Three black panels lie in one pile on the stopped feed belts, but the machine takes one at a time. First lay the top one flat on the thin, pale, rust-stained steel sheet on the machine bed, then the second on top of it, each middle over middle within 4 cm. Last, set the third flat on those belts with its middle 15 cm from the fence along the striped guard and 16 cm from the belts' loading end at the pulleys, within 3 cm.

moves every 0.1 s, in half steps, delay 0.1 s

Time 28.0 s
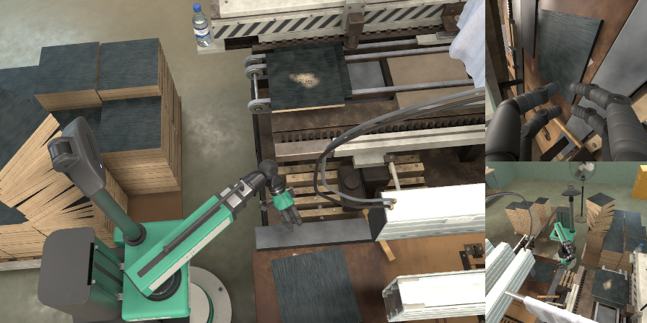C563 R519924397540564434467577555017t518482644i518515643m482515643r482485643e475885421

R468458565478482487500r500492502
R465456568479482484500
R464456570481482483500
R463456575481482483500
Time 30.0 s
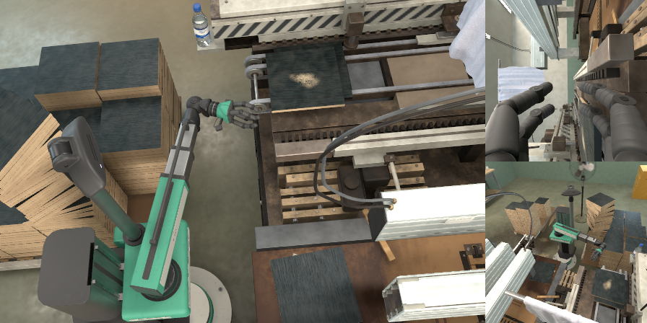C563 R486882494597496475504600499036t518474647i518526647m482525647r482474646e422885487

R478494599499480498500
R482500600499478498500
R487504600500478500500
R489516600501480508500
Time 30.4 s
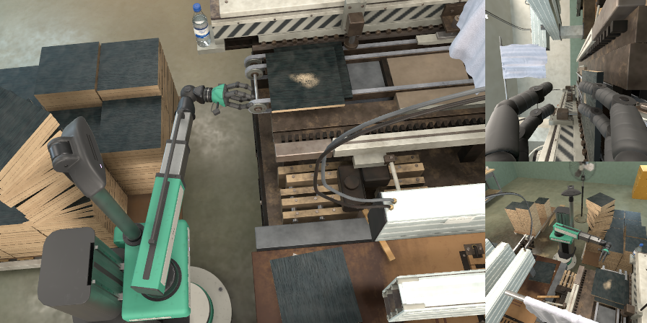C563 R482881517599494490506600500036t518474647i518526647m482525647r482474646e417885500

R495528593499480515500
R509544578499482522500
R523554560499486528500
R543552536499492526500
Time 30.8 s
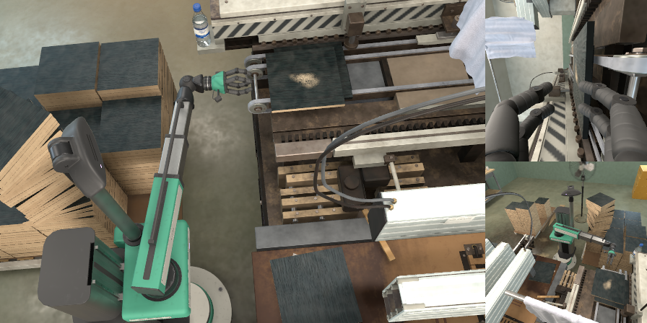C563 R482888535600504502496600500036t518474647i518526647m482525647r482474646e417885509

R559542517499496522500
R564528507499498515500
R563516505499500509500
R561508504500500506500
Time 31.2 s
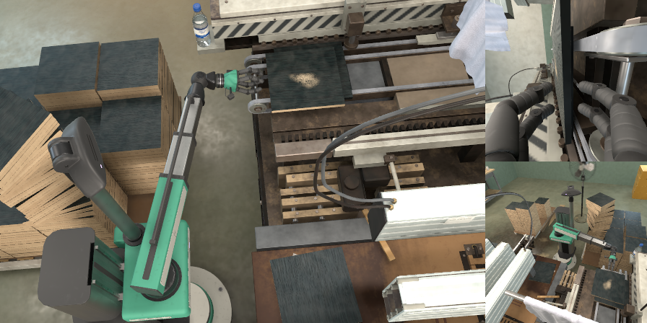C563 R495898541598520506480598499036t518474647i518526647m482525647r482474646e432885513

R554506504
R540502500
R527502503
R515500501
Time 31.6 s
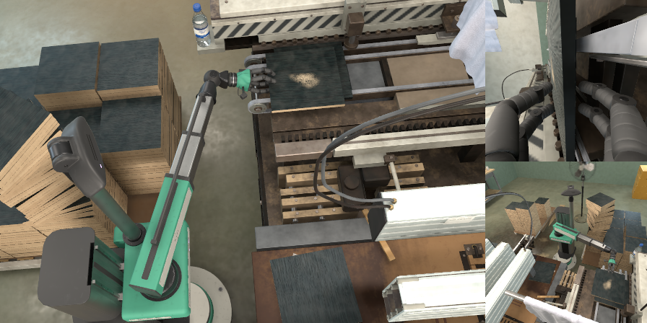C563 R506899542597523506477597499036t518474647i518526647m482525647r482474646e441885514

hold
hold
hold
Rt500506500i500495500m500494500r500504500
hold
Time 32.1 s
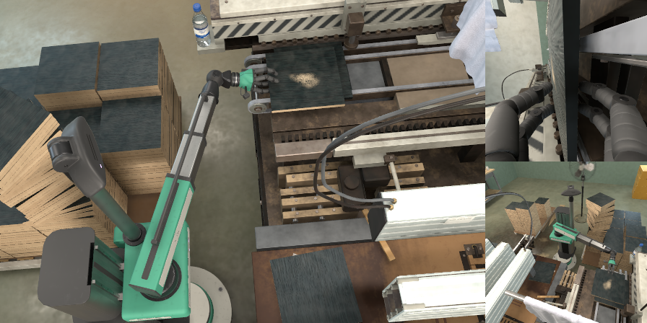C563 R507899542597523506477597499034t518475647i518525647m482525647r482475646e441885513

Rt500506500i500495500m500494500r500504500
Rt500506500i500495500m500494500r500504500
Rt500506500i500495500m500494500r500504500
Rt500506500i500495500m500494500r500504500
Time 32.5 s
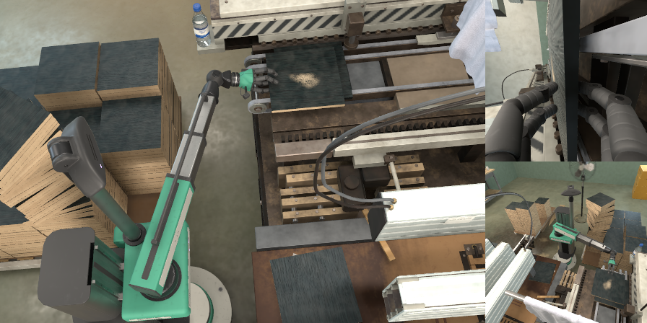C563 R507899542597523506477597499018t518484647i518518647m482517647r482480646e441885513

Rt500506500i500495500m500494500r500504500
Rt500501499i500495500m500499499r500504500
Ri500499500r500504500
Rr500504500
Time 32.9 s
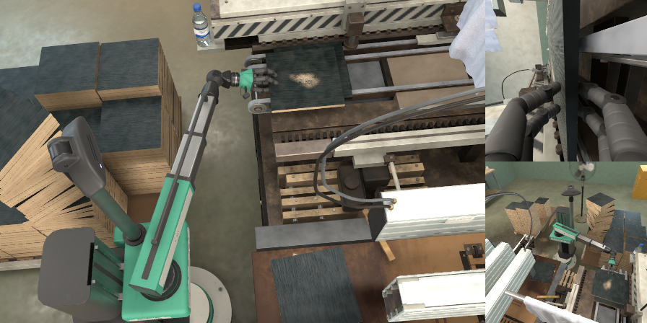C563 R507899542597523506477597499014t518486647i518515647m482515647r482485646e441885513

Rr500504500
Rr500505500
Rt500510496i500483493m500484494r500514494
Rt500521490i500468483m500469484r500529484
Rt500528484i500458472m500459473r500539473
Ri500460473m500461474
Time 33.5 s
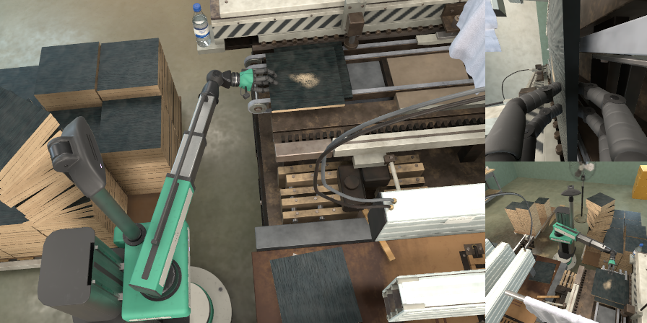C563 R507899542597523506477597499009t518488645i518513646m482514646r482488646e441885514

R498494501501500496500t500526485r500537475
R500482500500500489500i500460473m500461474
R502466499500500483500
R504450499502500476500
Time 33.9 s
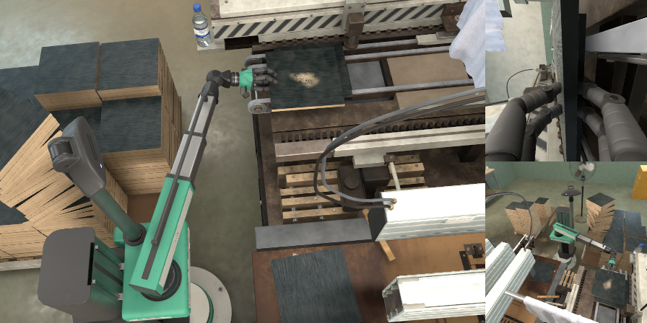C563 R508896542598517506483599499008t518489645i518513646m482513645r482489645e441885514

R508438499503498471500
R515434501502498470500t500527484i500462476m500464477r500538474
R513434500502500470500i500464479m500466480r500539473
R502434499502500470500i500466481m500468482r500540472
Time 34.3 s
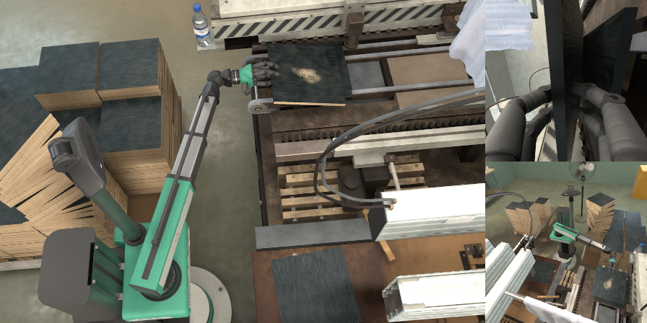C563 R510882542600494507506600500009t518485647i518510643m482510643r482486648e443885513

R491438499503500471500
R487446498501500474500t500530481r500542470
R489458498501500480500
hold
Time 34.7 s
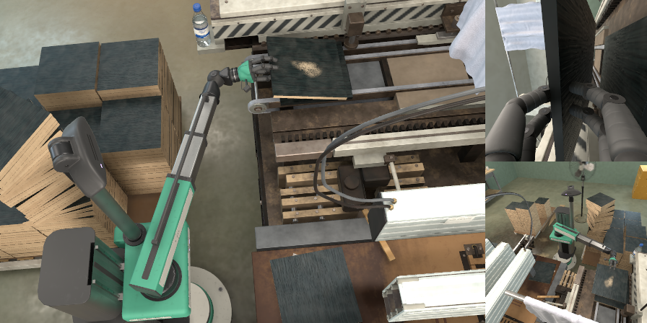C563 R508874542598481507519598501010t518486647i518511644m482511644r482486648e442885513

hold
Rt500530482m500467482r500542469
R500482500501500491500
R502482493500502489500
R507484478500504489500
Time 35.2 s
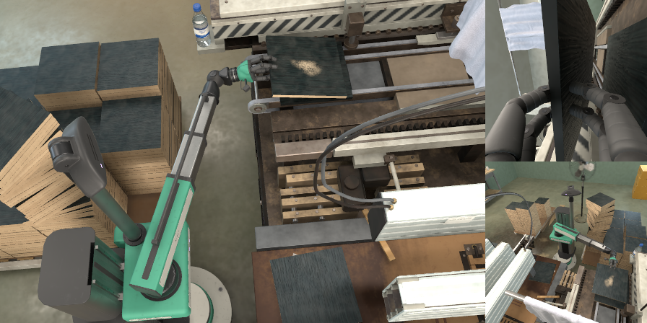C563 R508873541598479506520598501010t518486647i518511644m482511644r482486648e442886513

R513486459501508491500
R518486443499512492500t500531481i500466481m500468483r500543468e514490467
R521486427499514492500e518490455
R525486410502516493500e521488446
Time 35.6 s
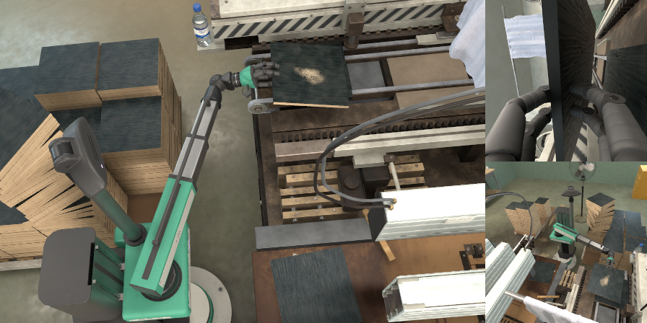C563 R512874529598480499520598499010t518486647i518512644m482511644r482486648e445886506

R530488400502520493500e526490442
R530488400500520494500e526490442
R528490401500520494500e526490442
R528490401500520494500i500466482r500543467e526490442
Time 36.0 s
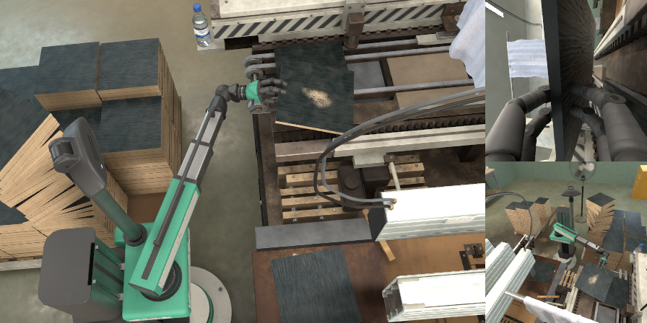C563 R518875506597481484518598497010t518486647i518512644m482512644r482486648e450886493

R528490399500520494500e528490441
R526490400500520494500e528490441
R524490400500520494500e529490443
R524490400500520494500e529490443
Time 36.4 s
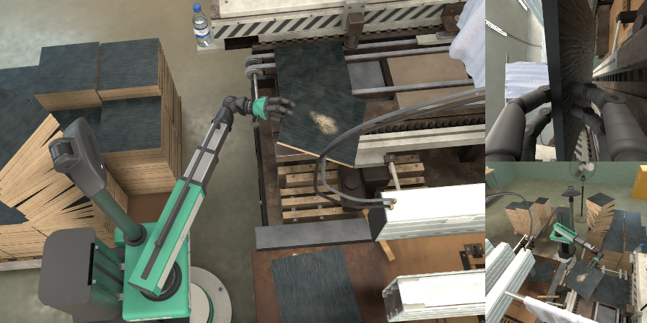C563 R524876484594483469516599495010t518486647i518512645m482512644r482486648e456886479

R524490400500520494500e530490442
R522492401501522496500e530490442
R521494399501522496500t500531480m500467483r500543466e530490442
R521494397499522496500e530490441
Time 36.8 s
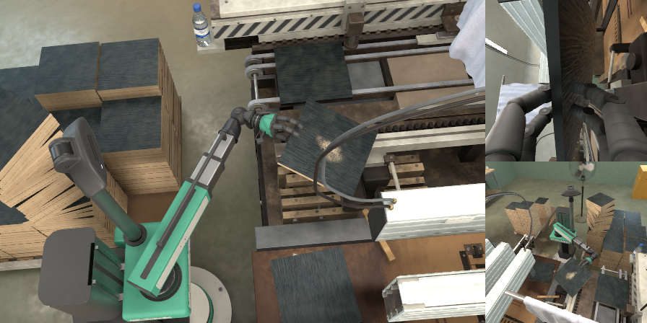C563 R529878460588486454513599495010t518486647i518512645m482512644r482486647e463886467

R519494400499522496500e530490441
R518496400499522498500e530490441
R515498399501522497500e530490441
R515498399501522497500e532492440
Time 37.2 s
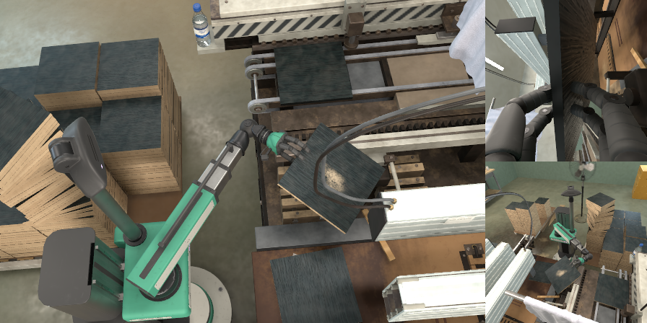C563 R532880437579491439508600496011t518486646i518513645m482513645r482487647e470886453

R515498399499522498500e534492441
R513500400500524500500e534492441
R511502399502524499500e535492443
R511504399502526499500e537492442
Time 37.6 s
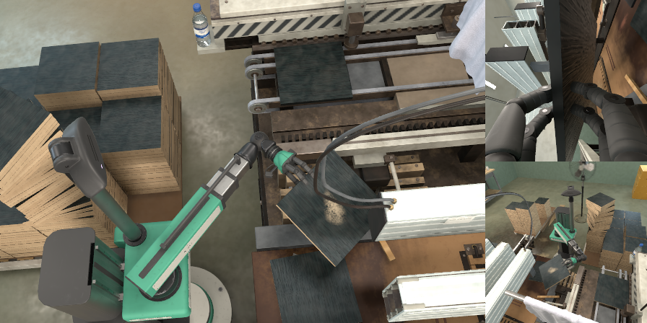C563 R535884414567497426504600499011t518487646i518513646m482513645r482487647e478886440

R509504399503526501500e541494443
R507506402503526501500e541492443
R507508400504528501500r500542465e546494443
R507510400504530501500e551494441
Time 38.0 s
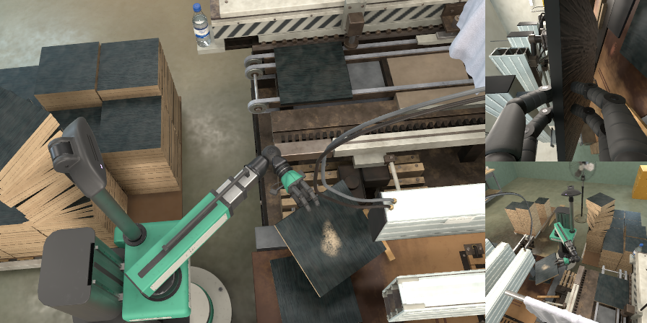C563 R536889391550505414499600506011t518487646i518513646m482513645r482487647e487885427

R507510402506530500500e553496441
R506512402507532502500e555496440
R504510411507530502500
R504506427504524501500
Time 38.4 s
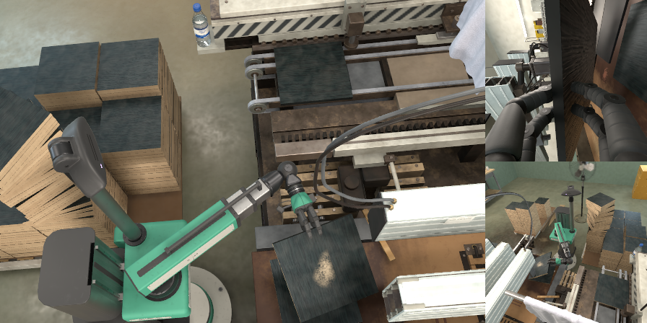C563 R537894369528515405498599515011t518487646i518514646m482514646r482487647e499885413

R501502444502518499500
R501498461499514498500
R501494478497508499500
R501490491
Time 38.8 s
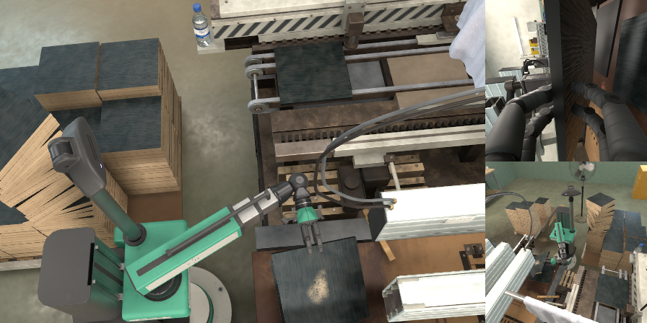C563 R537897359517520403499598520011t518487646i518514646m482514646r482488647e505885406

hold
R501486502492500501500
R501486502490500501500
R498486501
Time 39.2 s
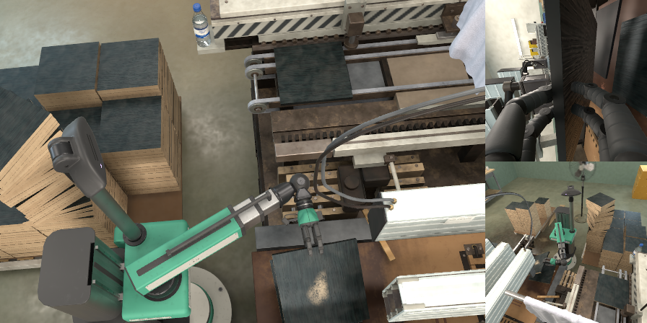C563 R537897359517519403498598519011t518487646i518514646m482514646r482488647e505886406

R498486501491500499500
R498484501492500501500
hold
R500486500
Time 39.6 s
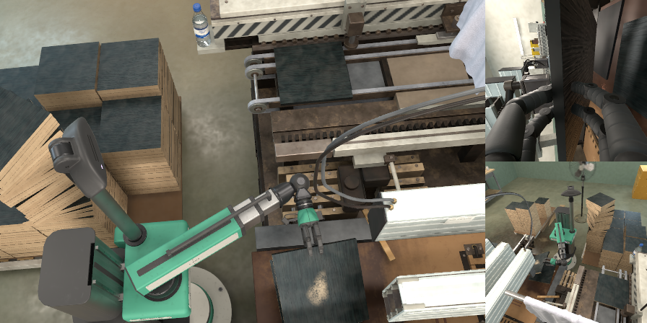C563 R537897359517518403497598518011t518487646i518514646m482514646r482488647e505886406

R500490500
R500502500491500499500
R500518500r500542465
R500532500e500536500
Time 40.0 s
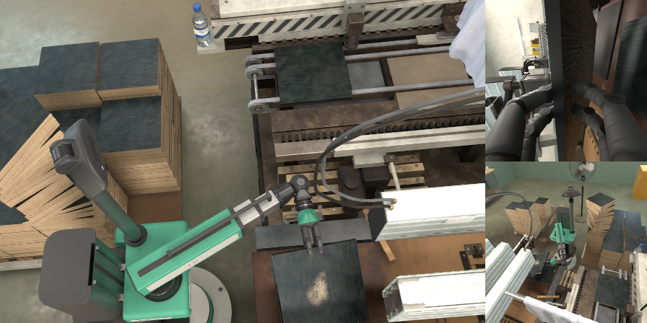C563 R537901359517517403497598517011t518487646i518514646m482514646r482488647e505890406

R498540501e500544500
R498546501e500542500
R500546500e500542500
R500542500e500542500
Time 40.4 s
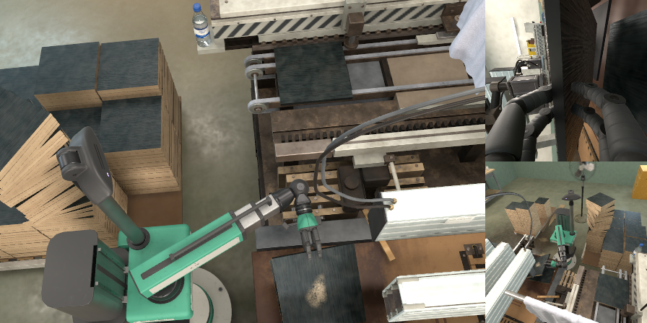C563 R537913359517520404497598520011t518487646i518514646m482514646r482488647e505900406

R498534501e499542503
R498520501e499536503
Ri500464481r500542464e501516502
Re501498502
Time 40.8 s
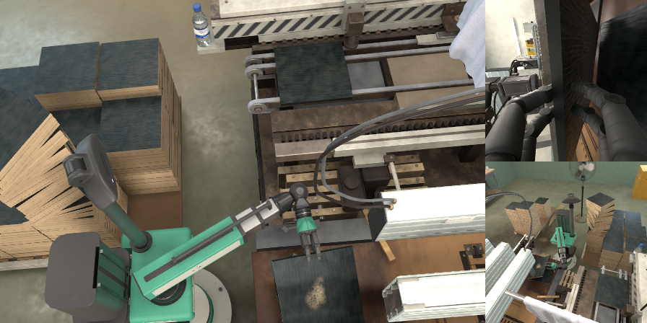C563 R537920359517518403497598518011t518487646i518514646m482514646r482488647e505909406

Re500488500
Re500490500
Re500490500
Re500490500
Re500490500
R500488500e500488500
R499494503496500499500e500488500
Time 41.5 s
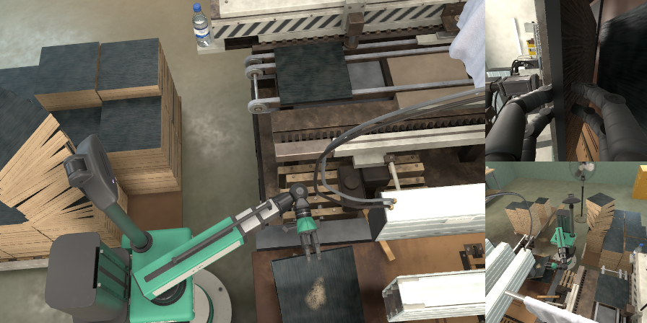C563 R537920359517518403497598518011t518487646i518514646m482514646r482488646e505909406

R498502505500500500500e501488502
R497510510504500501500e499488504
R497518516509500501500e501490508
R496526525511500502500e500490511
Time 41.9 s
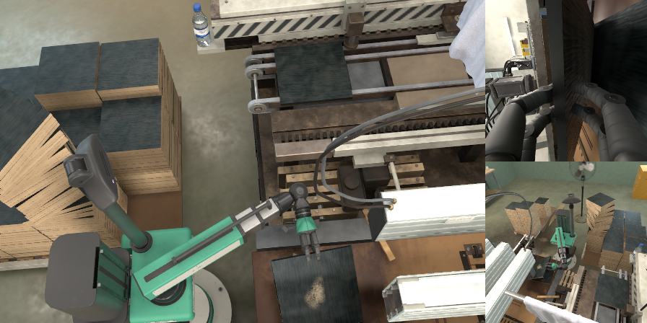C563 R537924361516525404496597524010t518488645i518514646m482514646r482489646e505908406

R496532529516500503500e498490513
R495538527520500503500e498490507
R494542524521500505500t501525484i500460477m500462479r500539467e499492503
R495542523521498505500t501524485i500458475m500461477r500537469e499494498
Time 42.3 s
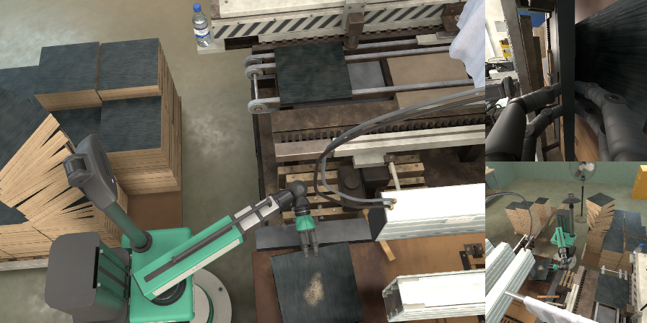C563 R535934367515542410493591541008t518493643i518517648m482517648r482493642e505908409

R497540520520498503500t500522486m500459476r500536471e498494494
R496532514518500502500e500494489
R498522507511500502500t500520488r500534473e500494489
R499512504506500500500t500519489m500457474e499494492
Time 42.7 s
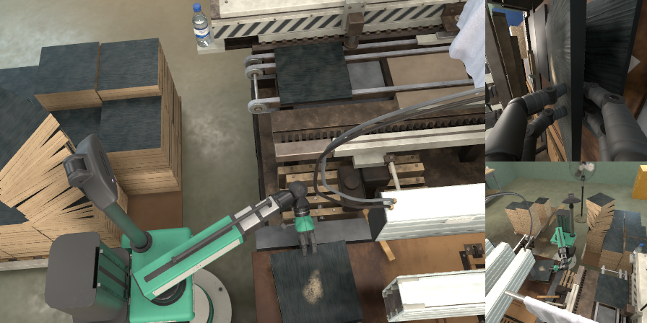C563 R535941370514554417491584553007t518496641i518518649m482519649r482495640e505908408

R499506503504500501500e500494494
Rt500518490i500455472m500456473r500533475e500494494
R500500500503500501500
R500502500t500517490m500456472r500532476
